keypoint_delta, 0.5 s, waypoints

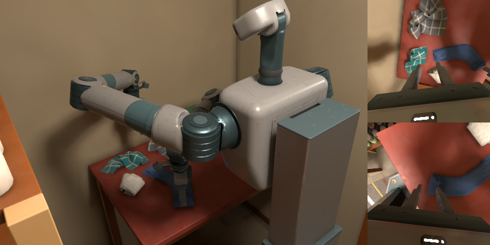R -71 917 973, -1 100 9, -5 -9 99, 47. L -271 768 1279, 0 100 0, 83 0 -56, 49. Base. Camera 980, -4 50 86, 100 7 0

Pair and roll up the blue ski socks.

R500545511498502509498498508 L500500500 B500500500
